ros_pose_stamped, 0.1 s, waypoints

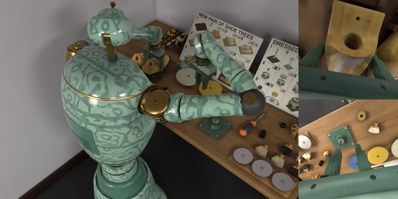R 325 -249 1118, 0 0 -100, 21 98 0, 30. L 494 172 904, 0 -1 -100, 4 100 -1, 89. Base. Camera -484 -761 1982, 49 51 -71, 67 -74 -6
right_pose: {position: {x: 0.3250, y: -0.2487, z: 1.1181}, orientation: {x: -0.108, y: -0.994, z: 0.002, w: 0.001}}
right_gripper: {position: 0.0299}
left_pose: {position: {x: 0.4941, y: 0.1720, z: 0.9041}, orientation: {x: 0.021, y: 1.000, z: -0.004, w: 0.001}}
left_gripper: {position: 0.0894}
base: {forward: 0.0000, left: 0.0000, turn_left: 0.000}

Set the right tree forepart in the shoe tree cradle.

right_pose: {position: {x: 0.3256, y: -0.2484, z: 1.1186}, orientation: {x: -0.108, y: -0.994, z: 0.002, w: 0.001}}
left_pose: {position: {x: 0.4938, y: 0.1721, z: 0.8888}, orientation: {x: 0.021, y: 1.000, z: -0.004, w: 0.001}}
left_gripper: {position: 0.0792}
